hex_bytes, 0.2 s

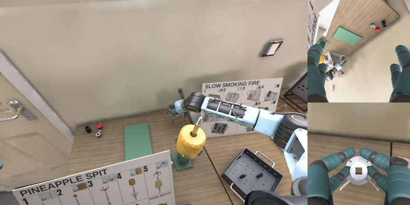R 132 573 493, -20 81 56, 94 0 33, 6, tips 19 -13 129, 19 9 127, -19 20 131, -19 -21 131. L -420 326 129, 39 82 42, -73 0 68, 112, tips 18 66 131, 19 -66 131, -19 -66 131, -19 66 131. Base. Head -13 47. Camera 689, 0 73 68, 100 0 0

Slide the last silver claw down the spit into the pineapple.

83F7B161D910800689FFF8008687DF8007637CC8007617C18008A07C1800800800800800800006800800800800800800800800800800800800800800800800800
